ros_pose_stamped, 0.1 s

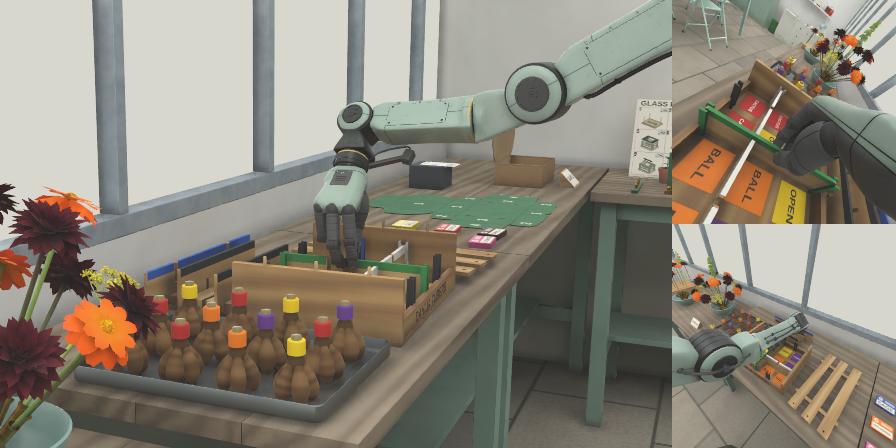R 548 -443 85, 0 7 -100, 75 66 5, 1, tips 20 45 148, 31 65 150, 8 66 149, -14 51 67. Base. Camera 1306 951 467, -46 -87 -20, -89 46 1
pose: {position: {x: 0.5483, y: -0.4427, z: 0.0854}, orientation: {x: -0.413, y: -0.910, z: -0.032, w: 0.014}}
gripper: {position: 0.0013}
thumb: {thumb_x: 0.0201, thumb_y: 0.0449, thumb_z: 0.1483}
index: {index_x: 0.0308, index_y: 0.0648, index_z: 0.1501}
middle: {middle_x: 0.0080, middle_y: 0.0658, middle_z: 0.1495}
ring: {ring_x: -0.0142, ring_y: 0.0515, ring_z: 0.0671}
base: {forward: 0.0000, left: 0.0000, turn_left: 0.000}

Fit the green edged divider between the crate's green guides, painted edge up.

pose: {position: {x: 0.5483, y: -0.4440, z: 0.0802}, orientation: {x: -0.414, y: -0.910, z: -0.031, w: 0.013}}
gripper: {position: 0.0004}
thumb: {thumb_x: 0.0226, thumb_y: 0.0560, thumb_z: 0.1446}
index: {index_x: 0.0290, index_y: 0.0587, index_z: 0.1483}
middle: {middle_x: 0.0076, middle_y: 0.0602, middle_z: 0.1469}
ring: {ring_x: -0.0143, ring_y: 0.0515, ring_z: 0.0670}
base: {forward: 0.0001, left: 0.0000, turn_left: -0.001}
